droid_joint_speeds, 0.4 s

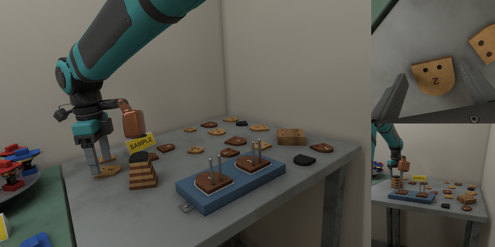R joints -42 20 89 0 72 138, 645 518 31, 0 0 -100, 99 -10 0, 71. Camera 93 328 263, 96 -7 -28, -10 -99 -11

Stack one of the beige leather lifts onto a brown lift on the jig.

[0.00, 0.01, 0.03, 0.00, -0.04, 0.00, 0.36]
